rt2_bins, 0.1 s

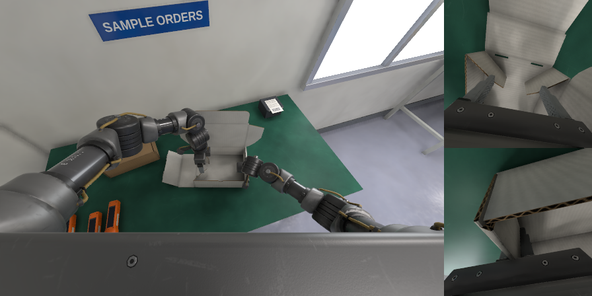R 516 -124 32, 43 -1 -90, 1 100 0, 10. L 520 97 90, 0 0 -100, 100 0 0, 94. Base. Head 0 57. Camera 115 0 841, 54 0 -84, 0 -100 0

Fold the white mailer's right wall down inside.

0 128 128 126 128 128 128 235 128 128 128 128 128 128 36 128 128 128 128 128
